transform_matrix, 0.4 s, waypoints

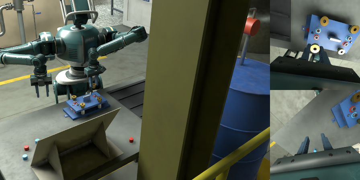R 358 -298 168, 1 -1 -100, 12 99 -1, 40. L 277 25 137, 0 1 -100, 27 -96 -1, 29. Base. Camera 1831 -435 1041, -78 38 -50, 40 91 6
right matrix: -0.992 0.122 0.005 0.358 0.122 0.992 -0.008 -0.298 -0.006 -0.007 -1.000 0.168; gripper: 0.040
left matrix: 0.964 0.266 0.000 0.277 0.266 -0.964 0.009 0.025 0.002 -0.008 -1.000 0.137; gripper: 0.029
base: 0.000 0.000 0.000

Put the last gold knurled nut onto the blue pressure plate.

right gripper: 0.041
left matrix: 0.964 0.266 -0.004 0.263 0.266 -0.964 0.001 0.006 -0.004 -0.002 -1.000 0.128; gripper: 0.024
